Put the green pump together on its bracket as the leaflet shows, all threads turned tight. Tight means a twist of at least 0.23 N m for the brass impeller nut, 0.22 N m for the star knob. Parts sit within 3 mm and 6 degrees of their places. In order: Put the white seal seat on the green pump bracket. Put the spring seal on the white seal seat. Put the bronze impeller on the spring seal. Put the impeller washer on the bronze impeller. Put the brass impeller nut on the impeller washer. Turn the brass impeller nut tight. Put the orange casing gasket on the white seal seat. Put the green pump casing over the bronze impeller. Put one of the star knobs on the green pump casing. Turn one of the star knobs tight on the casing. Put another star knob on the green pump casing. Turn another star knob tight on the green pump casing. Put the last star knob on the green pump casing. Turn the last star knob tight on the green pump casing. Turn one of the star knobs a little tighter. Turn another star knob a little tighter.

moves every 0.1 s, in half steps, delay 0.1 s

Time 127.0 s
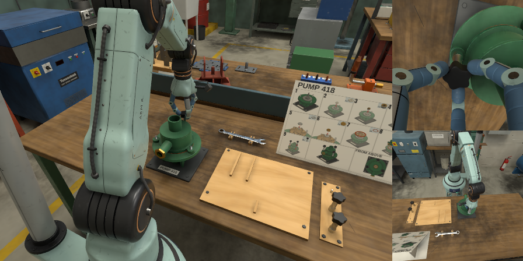C537 R489620437500600500424500435028t500479646i520510646m481512646e473513363

R500498502500612502500t500512495i484493492m514489492
R500498502502608502500t500513494i482492491m516488491
R500498502502610500500t500514493i481492490m517487490
R500498502500612500500
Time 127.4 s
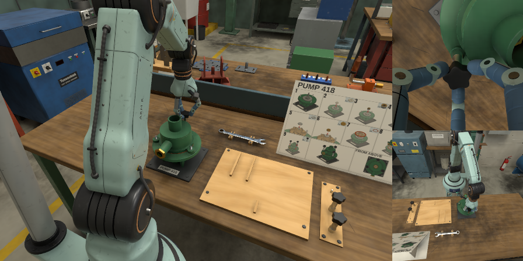C537 R488620436500600500401500513028t500479646i520511646m481512646e473513363

R502498502500610500500t500514494
R502498502500610500500
R502498502500610500500
R502498502500610500500
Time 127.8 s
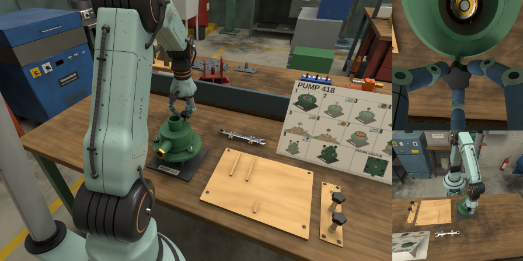C537 R488620436500600500445500583028t500479646i520511646m481512646e473513363

R504498503502610500500i480493491
R504498501502612500500
R504498501502612500500
R504498501500612502500
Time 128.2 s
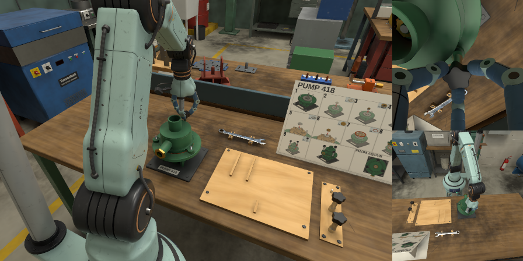C537 R488620437500600500525500597028t500479646i520511646m481512646e473513363

R504498501500610502500
R504498499500610500500m516486491
R502498498500612500500
R502498498500612500500
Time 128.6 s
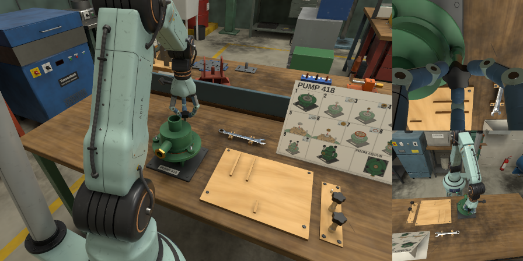C537 R488620437500600500583500555028t500479646i520511646m481511646e473513363

R502498498500612500500
R503498496500610500500
R501498496500610500500
R500498498500610500500
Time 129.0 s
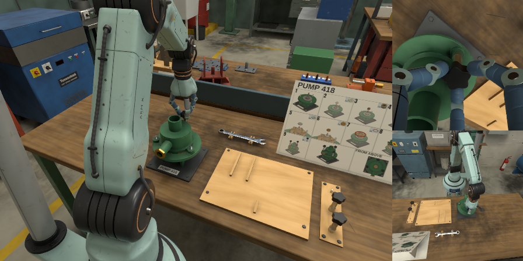C537 R489620437500600500593500463028t500478646i519511646m480511646e474513363

R500498498500610500500
R498498498500612500500
R498498498500602500500
R498498498500564500500
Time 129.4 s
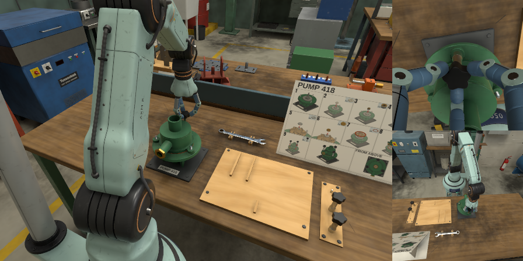C537 R489620437500600500544500410028t500479646i519511646m480511646e474513363

R498498500500522500500
Ri482494491m518488490
hold
R498496500t500511496i486495494m514491493
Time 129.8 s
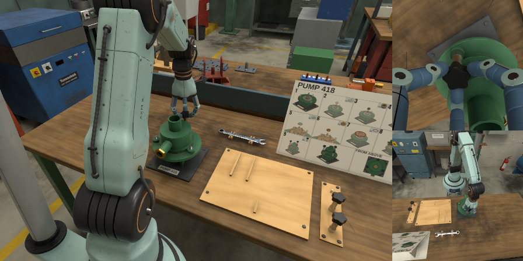C537 R489620437500600500506500400028t500479646i519511646m480511646e474513363

R498488500t500504499i495498498m505496498
R498478500500496500500t500499500i501500500m499500500
R498474500500494500500t500497500i503501500m497501500
R498478498500488500500t500495500i504502500m496502500
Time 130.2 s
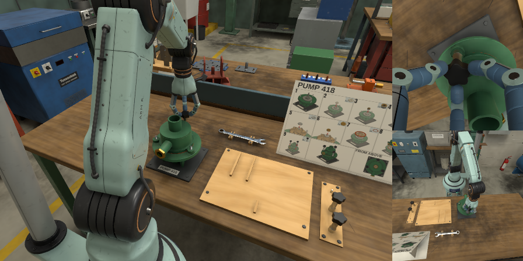C537 R489618437500600500507500400031t500478647i520512646m479511647e473512362

R500490500500466500500t500494500i505503500m496503500
R500498500500440500500
R500502500500416500500t500497500m499502500
R500502500500400498500
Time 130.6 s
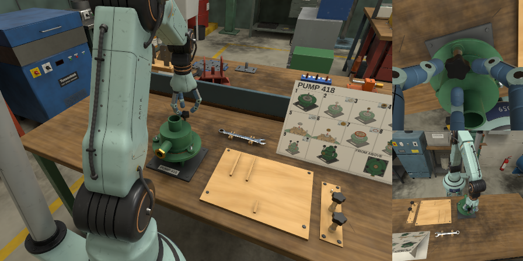C537 R488615437500600500533500406040t500472647i524514646m475514647e473512361

R500500500500392498500i501500500
R500500500498390500500
R500500500498390500500
R500500500500390500500
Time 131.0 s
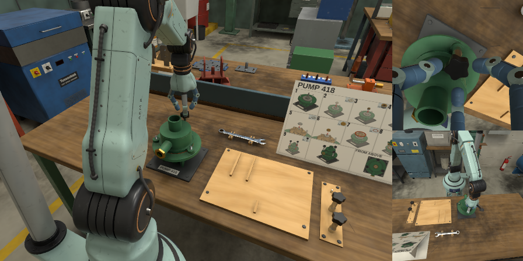C537 R488616437500600500595500467042t500470647i525514646m475515647e473512361

R500500500500390500500
R500500500500392500500
R500500500500390500500
R500500500500392500500
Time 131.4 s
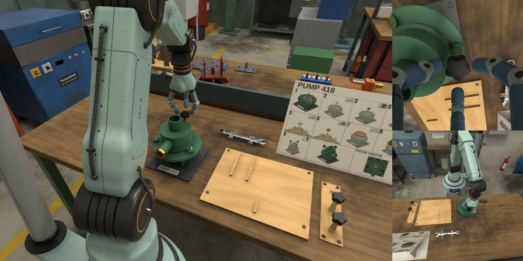C537 R488616437500600500588500548042t500470647i525514646m475515647e473512361

R500500500500388500500
R500500500500392500500
R500500500498390498500
R500500500498388498500
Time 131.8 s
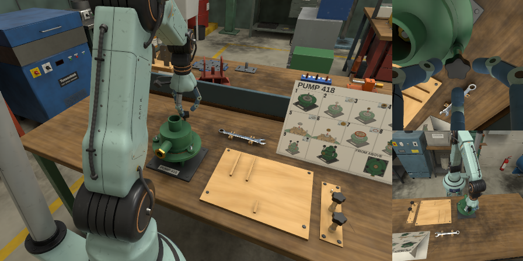C537 R488616437500600500523500597042t500470647i525514646m475515647e473512361

R500500500500390500500
R502500500500392500500
R502500500500390500500
R500500500500388500500
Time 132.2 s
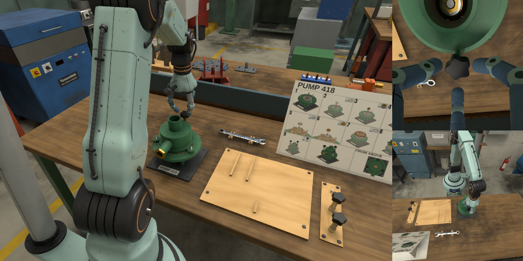C537 R489615437500600500452500588042t500470647i526514646m475515647e473512361

R498500500500388500500
R500500500498392498500
R500500500500390498500
R500500500500390500500
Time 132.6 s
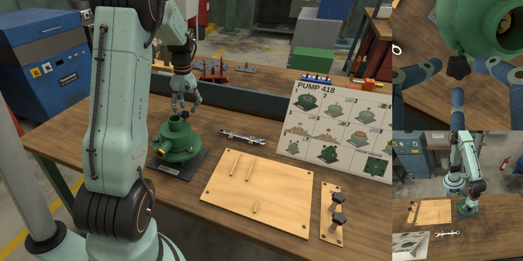C537 R489616437500600500401500511042t500470647i526514646m475515647e473512361

R500500500500392500500
R500504500500390500500
R500518500500392500500
R500530500500398498500
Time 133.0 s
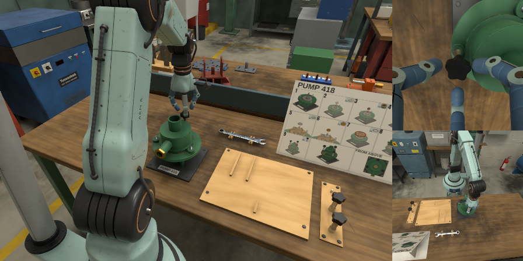C537 R488616437500600500425500434042t500470647i526514646m475515647e473512361

R500522500500438498500
R500506500500480500500
hold
hold
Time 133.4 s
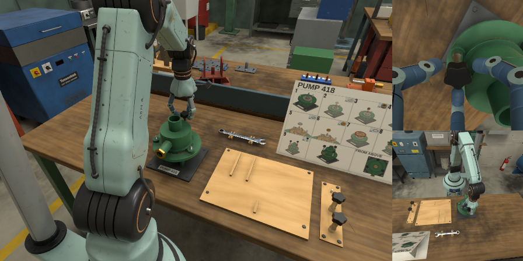C537 R488620437500600500456500410042t500470647i526514646m475515647e473513363

R500500500500502500500t500506500i495498500m505497500
R500500500500504500500t500512500i490495500m510494500
R500500500500504500500t500512500i490495500m511494500
R500500500500510500500t500501499i498499500m502499499
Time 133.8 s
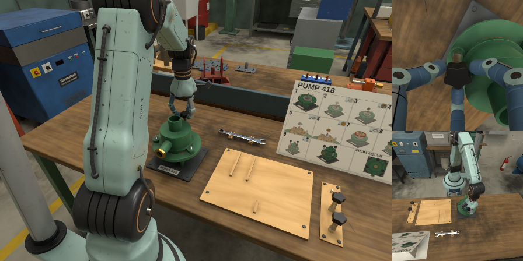C537 R488620437500600500454500411031t500477647i520512647m478513648e473513363

R500500500500532500500t500505496i495497496m509494494
R500502500500560500500t500511493i487493492m516490490
R502500500500584500500t500510496i488494494m513491493
R502498498500600500500t500509496
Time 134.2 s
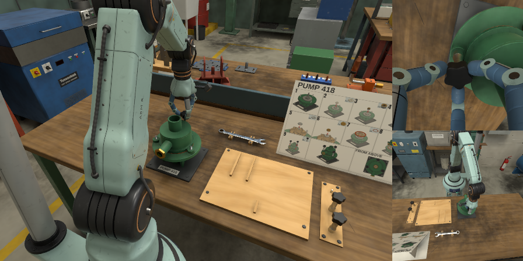C537 R488620437500600500428500431029t500478646i520511646m480512646e473513363

R502498498500608500500t500510496m513491493
R502498498500610500500t500511495i486493493m515490492
R500498498500610500500t500513494i485491492m517489491
R500498498500612500500i484491491m518488490
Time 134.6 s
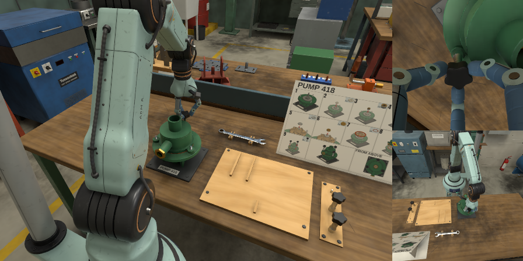C537 R488620437500600500400500506029t500478646i519511646m480512646e473513363

R500498500502610500500
R500498500502608500500
R500498500500612502500
R500498500500610502500
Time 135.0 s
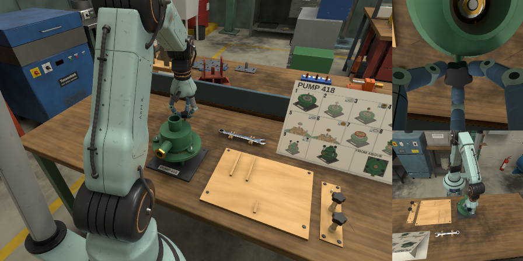C537 R488620437501600500437500578029t500478646i519511645m480512646e473513363

R500498500500610500500
R500498500500612500500
R500498500502610500500
R500498500502610500500
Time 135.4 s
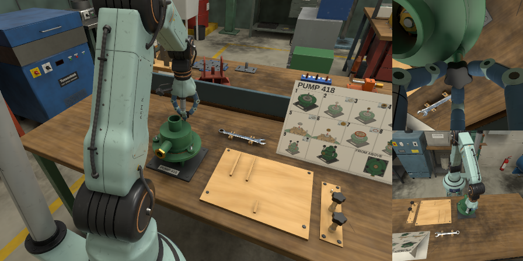C537 R489620437500600500517500599029t500478646i519511645m480512646e473513363

R500498500500610502500
R500498500500610502500
R500498500500610500500
R500498500500612500500m516489491
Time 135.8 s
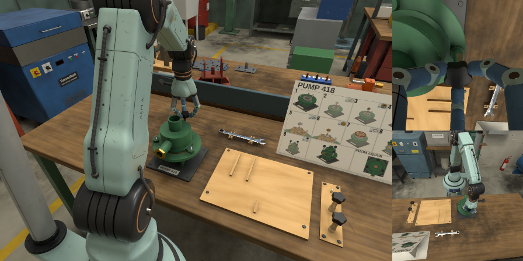C537 R488621437500600500585500553029t500478646i519511645m480511646e474513363

R500498502502610500500
R500498502502608500500
R502498500500610500500
R502498500500610500500
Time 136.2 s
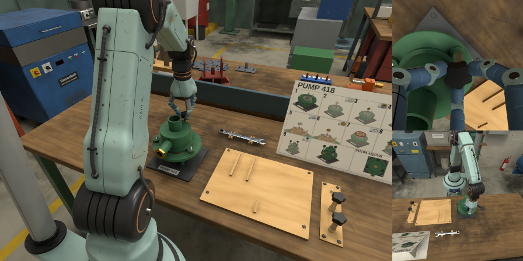C537 R488621437500600500596500473029t500478646i519511645m480511646e473513363

R502498502500610500500
R502498500500610500500
R502498500500610500500
R502498500500604500500
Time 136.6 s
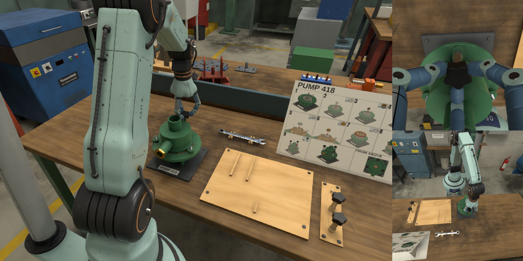C537 R488621437500600500544500410029t500478646i519511645m480511646e474513363

R502498500500564500500
R502498500500522498500
hold
R502498500500500500500
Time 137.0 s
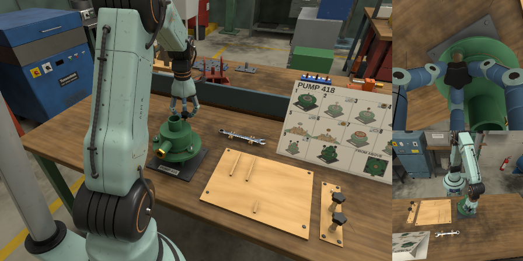C537 R488621437500600500506500400029t500478646i519511645m480511646e473513363

hold
hold
R502486500t500510496i488493495m514492494
R502476500500496500500t500504498i496498498m505497498
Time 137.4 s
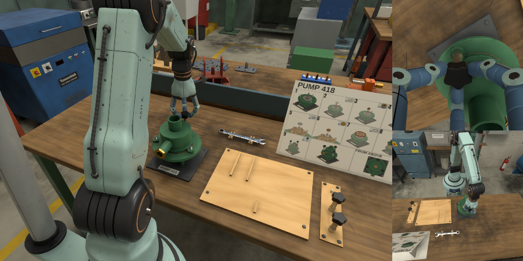C537 R488620437500600500506500400029t500478646i519511645m480511646e473513363

R502474500500492500500t500499500i501500500m499501500
R502478498500486498500t500496500i503501500m498502500
R500490500500466500500t500492501i506503501m494504501
R500498500500440500500t500494501i506503501
